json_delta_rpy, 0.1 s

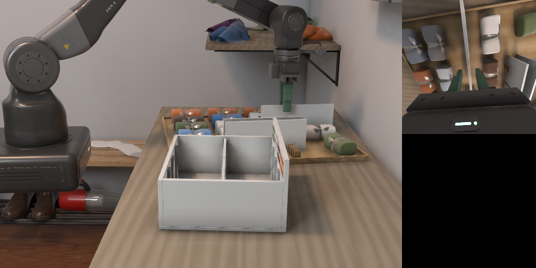R 690 132 86, 0 0 -100, 1 -100 0, 30. Base. Camera 363 -1267 419, 7 96 -28, 100 -7 0

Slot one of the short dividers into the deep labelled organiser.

{"arm": {"position": {"x": -0.6, "y": 0.3, "z": -6.0}}}
